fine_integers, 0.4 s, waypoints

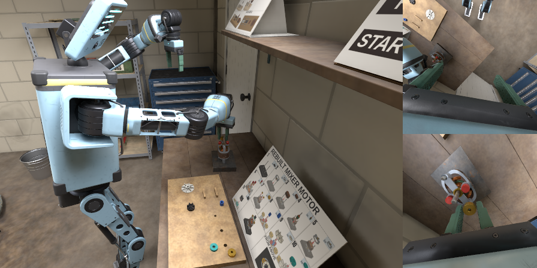R 590 -176 957, 0 0 -100, -56 83 0, 29. L 432 11 1317, 0 0 -100, 0 100 0, 110. Base. Camera -54 -992 1547, 46 74 -48, 84 -54 -2
58962,-17621,95704,-9156,30050,37,2906,43162,1098,131693,2,-31392,-4,11000,0,0,0

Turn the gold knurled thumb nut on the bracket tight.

58963,-17634,95727,-22148,22305,45,2906,43165,1099,131696,2,-31392,-4,11000,-1,1,-1
